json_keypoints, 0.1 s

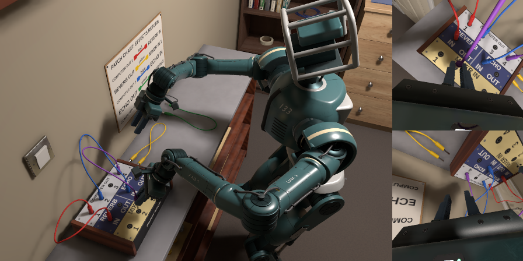R 597 -70 230, 54 14 -83, -26 97 0, 32. L 606 172 139, 58 0 -81, 0 -100 0, 13. Base. Camera 518 861 1078, -10 -72 -69, -99 15 -1
{"right": {"points": [531.9, -87.2, 329.2, 603.4, -95.0, 229.8, 590.1, -45.2, 229.7]}, "left": {"points": [536.2, 171.9, 236.4, 606.0, 155.9, 138.7, 606.0, 188.4, 138.8]}, "base": [0.0, 0.0, 0.000]}

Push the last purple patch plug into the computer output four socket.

{"right": {"points": [531.9, -87.4, 329.3, 603.4, -95.1, 229.9, 590.1, -45.3, 229.8]}, "left": {"points": [536.0, 172.0, 236.6, 605.9, 162.3, 139.0, 605.9, 182.3, 139.1]}, "base": [-0.1, -0.2, 0.000]}
